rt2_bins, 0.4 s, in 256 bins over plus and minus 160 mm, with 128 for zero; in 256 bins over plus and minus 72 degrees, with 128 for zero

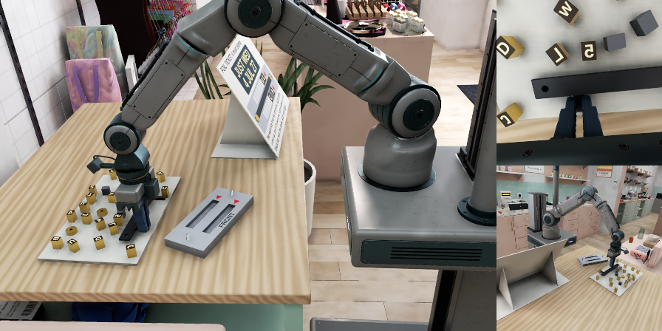R 614 122 22, 1 1 -100, -4 -100 -1, 8. Base. Camera 254 916 629, 13 -86 -49, -99 -11 -6

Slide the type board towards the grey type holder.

0 113 80 127 128 128 128 255 128 128 128
